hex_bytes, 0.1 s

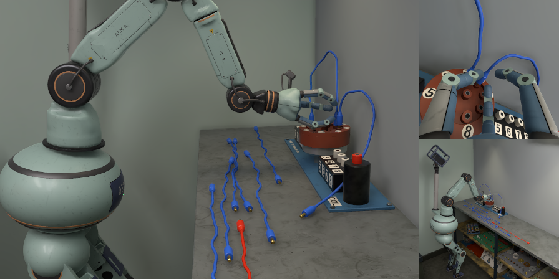R 318 268 1294, 98 18 1, 2 -4 -100, 29, tips 0 -21 147, 18 10 146, -23 10 148. Base. Camera 432, -1 25 97, 100 5 0

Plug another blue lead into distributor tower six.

800800800800800800D1E800800800800800800800800800800800800
